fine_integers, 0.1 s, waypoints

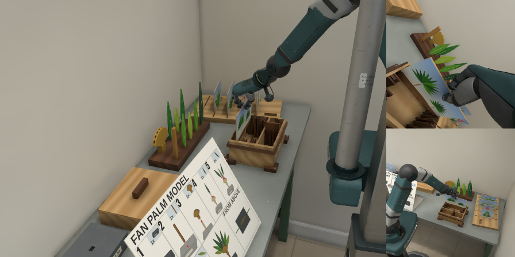R 364 484 182, 39 1 -92, 11 99 6, 1, tips 16 38 125, 21 54 126, 4 55 125. Base. Camera -909 305 833, 83 25 -50, 25 -97 -5
36382,48377,18230,1662,27402,530,77,1569,3832,12459,2148,5367,12554,391,5452,12518,0,0,0

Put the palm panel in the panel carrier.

36513,48476,13891,1946,27709,250,0,1534,4234,12314,2112,5121,12436,408,5379,12495,-107,0,4
